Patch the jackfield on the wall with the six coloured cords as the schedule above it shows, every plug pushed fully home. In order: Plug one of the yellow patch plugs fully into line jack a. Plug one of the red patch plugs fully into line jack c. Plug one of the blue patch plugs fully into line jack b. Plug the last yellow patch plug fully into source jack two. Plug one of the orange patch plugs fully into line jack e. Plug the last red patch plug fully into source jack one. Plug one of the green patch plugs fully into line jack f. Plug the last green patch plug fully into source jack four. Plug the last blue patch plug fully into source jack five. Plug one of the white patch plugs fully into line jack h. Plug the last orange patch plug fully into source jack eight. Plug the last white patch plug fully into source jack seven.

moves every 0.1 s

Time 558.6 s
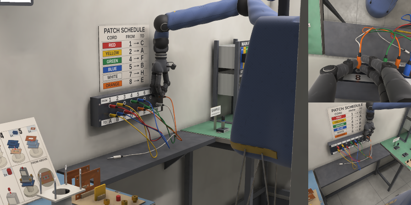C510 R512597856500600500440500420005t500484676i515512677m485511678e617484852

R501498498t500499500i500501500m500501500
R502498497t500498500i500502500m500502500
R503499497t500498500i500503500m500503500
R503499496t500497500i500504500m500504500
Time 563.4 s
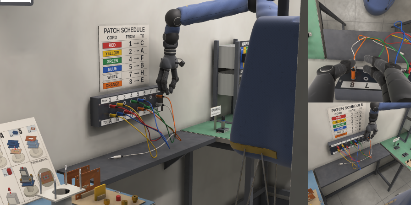C510 R521590839494600507436502423022t500477677i515521678m485521678e629479852

R503499442506505508500e501496499
R502501442505506509500e496494497
R503502440505506509500e489494496
R502503441504507509500e481496495
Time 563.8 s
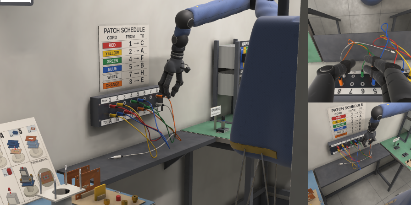C510 R522590815482597518429500430022t500477677i515521678m485521678e626476850

R499505441502507510500e474496493
R496509443500508509500e468498492
R492513444497509508500e460501490
R488516447496510507500e455503488
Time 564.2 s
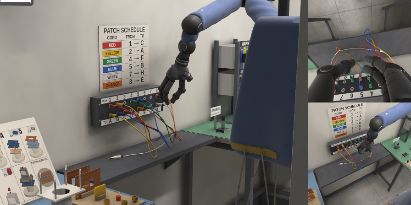C510 R520594791472593522421491439022t500477677i515521678m485521678e610473845

R484520450495510506500e452508487
R480524452494510505500e449515486
R477527456493510504500e450519486
R474529460493510504500e452523486
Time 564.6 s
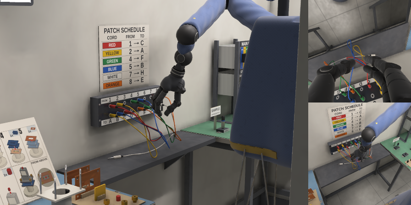C510 R512605771468593519414480453022t500477677i515521678m485521678e586477837

R472532464495511503500e449526482
R470533467497511503500e447527477
R468535470500511502500e443527468
R466537474503511502500e440526460
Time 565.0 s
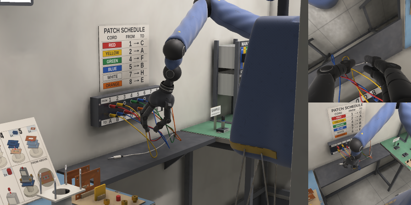C510 R499620757468592521408475469022t500477677i515521678m485521678e561487824

R464537483506510503500
R462537493509509503500
R463534509510508503500
R463531523510508504500e471525473
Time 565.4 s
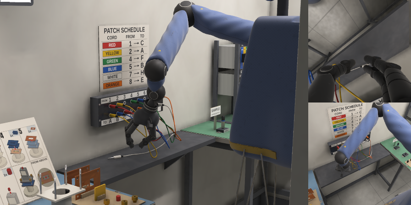C510 R482636755469588535405475479022t500477677i515521678m485521678e539498807

R467525535511507504500e481520483
R471520540511506504500e486520488
R476515541510504504500e492517495
R481512537507503503500e497513500
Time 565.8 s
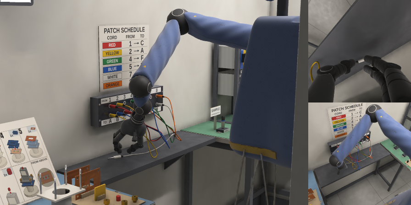C510 R469645771469581550405473484022t500477677i515521678m485521678e532506801

R487507527504501502500
R492503517502500501500
R496500509
hold
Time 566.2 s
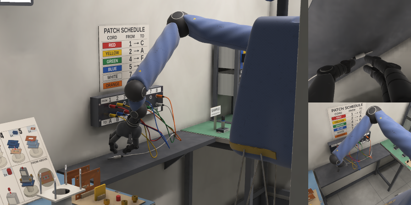C510 R465648779468579553405472485022t500477677i515521678m485521678e533508802

hold
hold
hold
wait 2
R498501507500499500500t500505499i500496500m500496500
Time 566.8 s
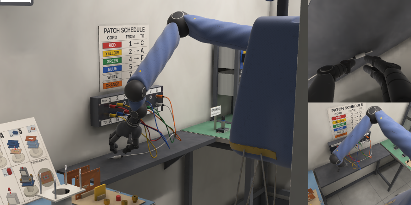C510 R465648780468579553405472484021t500477677i515521678m485521678e533508802

R495503515500498500500
R494504520t500501500i500499500m500499500
R493505521t500505498i500496499m500497499
R493505518t500501500i500499500m500498500e506506510
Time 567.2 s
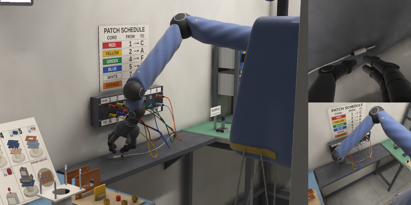C510 R462651789468579552405472483013t500482676i515517678m485518677e537510808

R494506515t500505499i500496499m500496499e505505508
R496507509t500508497i500493498m500493498e502508505
R499509504t500498501i500501501m500501501e500511503
R500508500t500496502i500502501m500502501e499509501
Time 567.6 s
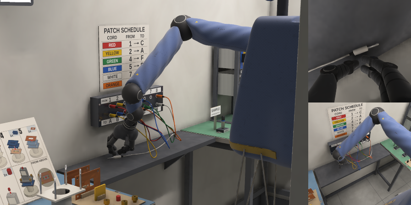C510 R461654793468579552405472483006t500485675i515514677m485514677e537512809

R500507498
hold
R500504498
Rt500496501i500501500
Rt500495502
hold
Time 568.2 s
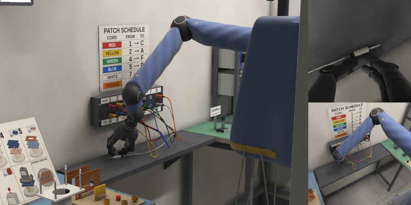C510 R461655793467578553405472483009t500485675i515516677m485516678e537513809

R501503497t500494503i500501501
R502502495499499500500
R505500492499498500500t500493503
R510500486498496499500t500492503i500501501e507509511
R513500481498495499500e511515517
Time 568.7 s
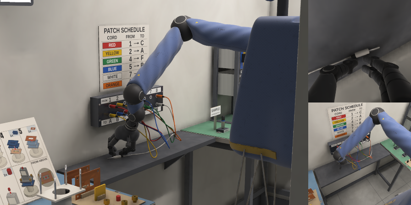C510 R462655790466579551406473480011t500484676i515517679m485516678e538514811

R515500480498493499500i500499499e511512516
R515501481497492499500t500493502i500499499
R515501481497492498500
R515501480497492498500t500493502
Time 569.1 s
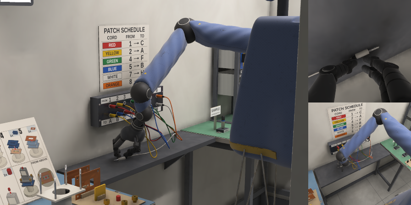C510 R468654783462581545408474471012t500482676i515517678m485516678e542515816

R515501480498492498500
R515501481497492498500e507500508
R515501480497492498500e508500509
R515501481497492498500e508502509
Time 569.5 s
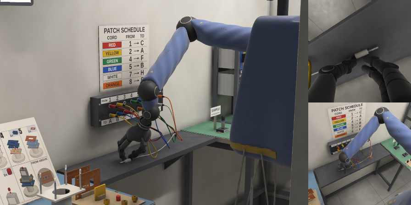C510 R474654775460583538411475461013t500481677i515517678m485516678e544514818

R515502481497492498500e508500508
R513502483498493498500t500495502e507502508
R510502486498495498500e505504506
R506502490498497499500
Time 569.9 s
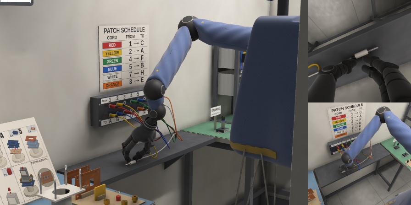C510 R479654769458585532415476453013t500481677i515517678m485516678e546513820

R504502494t500496502
hold
hold
hold
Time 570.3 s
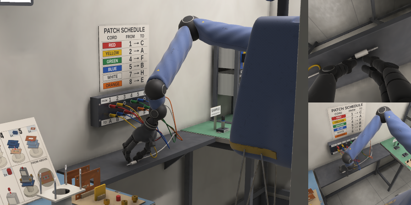C510 R479654768458585531416476452013t500481677i515517678m485516678e547513820

R500498498t500491501i500504500m500505500
R500492498t500490501
R500483498i500504500
R500476497500499500500t500500499
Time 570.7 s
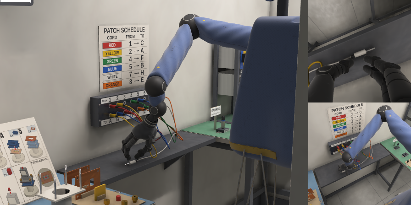C510 R479650768458586530416476452026t500472678i515520678m485521678e548511821

R501474493502496498500t500504499e503479498
R502478488504492495500t500505499e498480493
R502481484505487493500e496481490
R503486483506484492500e496484490
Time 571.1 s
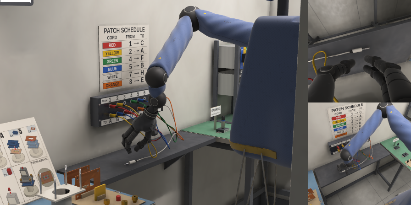C510 R480641763460587529422485439022t500477677i515521678m485521678e547502818

R503488484506483492500e496486490
R503490485506483492500e496488491
R502491485505483492500e497489492
R502492486505483492500
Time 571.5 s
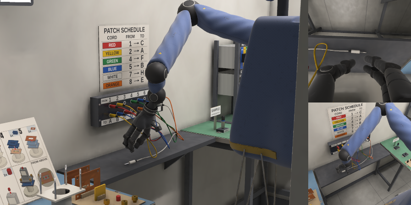C510 R481638757463589527440499420022t500477677i515521678m485521678e545496813

R502492488505483492500
R502493489505483492500
R501494491505482492500
R499495494505482493500
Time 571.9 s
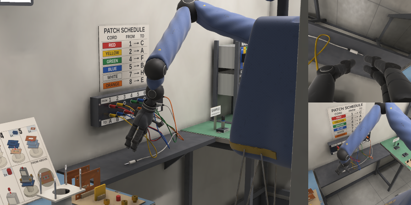C510 R482635753467591524463512408022t500477677i515521678m485521678e544492810

R498497498504482493500e502494499
R498499501504482493500
R499499502504482493500
R499499501504483493500
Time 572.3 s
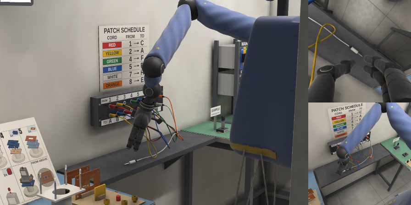C510 R481635754471593522490520402022t500477677i515521678m485521678e545489810

R499499500504482494500
R500499499504482494500
R500499499503482493500e502496500
R500499499503482493500
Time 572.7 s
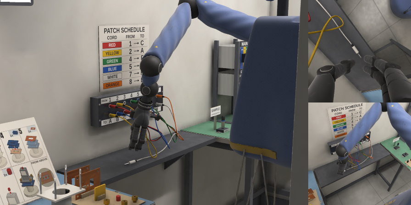C510 R481635754475595519519524405022t500477677i515521678m485521678e546487810

R500499499503482494500
R500499499503482494500
R499498499503481494500e501495499
R500498499502481494500
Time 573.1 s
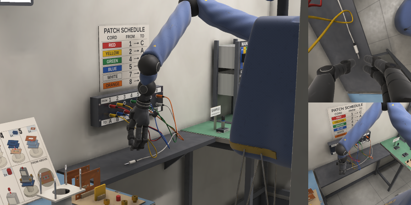C510 R481635754478596517547525415022t500477677i515521678m485521678e546485809

R500499499502482495500
R500500499502482495500
R500499499502481495500e500495496
R500498498502482495500
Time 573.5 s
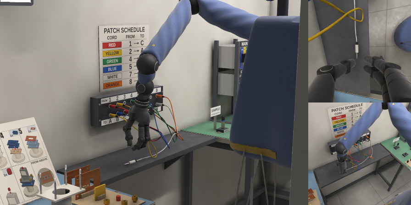C510 R481635754481597514570523432022t500477677i515521678m485521678e547482808

R500498498501485496500
R500499499501490497500
R500499500501495498500
hold
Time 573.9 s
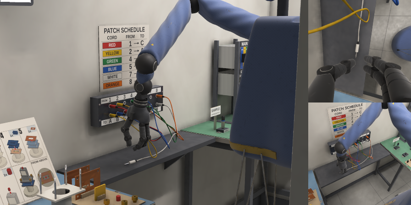C510 R481635754484598513579521442022t500477677i515521678m485521678e547481807

hold
R501499498500500500500
hold
R500499499
hold
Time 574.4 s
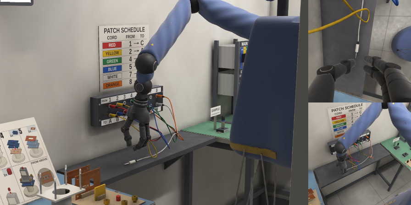C510 R481635754484598513579521442022t500477677i515521678m485521678e547481807

hold
hold
R498510507498501498500
R496522515495503495500
R495531520494504493500
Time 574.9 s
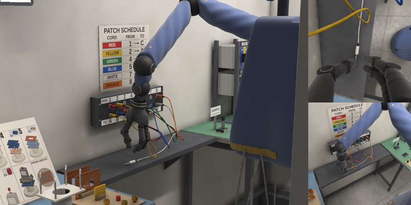C510 R480640757488599510579516440022t500477677i515521678m485521678e547486810

R495532518494504493500e497530512
R496528514494504493500
R497521509495503494500
R498516505497502497500e499524509
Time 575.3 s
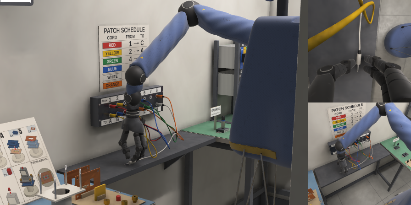C510 R478652764499600501576502435022t500477677i515521678m485521678e546497814

R499511502499501499500e501522510
R500507500e502519509
R500505499e502517508
R500503499500500500500
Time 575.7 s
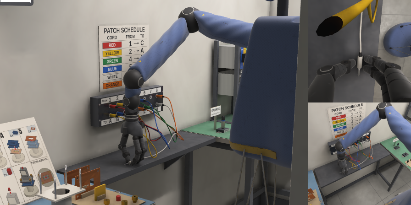C510 R478656765499600500575501434021t500478677i515521678m485521678e547504818

hold
hold
Rt500504500i500496500m500496500
hold
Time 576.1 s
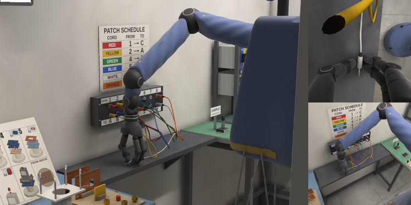C510 R478656765499600500575501434019t500479677i515521678m485520678e547505818

Rt500505500i500495500m500496500
Rt500505500i500495500m500495500
Rt500505500i500495500
Rt500505500i500495500m500495500
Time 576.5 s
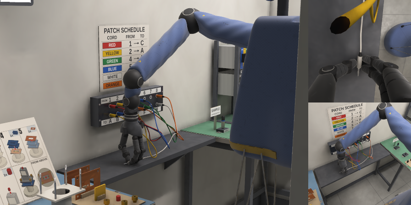C510 R478656765499600501575501434012t500481677i515515678m485515678e547504818

Rt500506500i500495500m500495500
R503503497t500507499i500495500m500495500
Rt500503499i500499500m500499500
Rt500514494i500491496m500492496
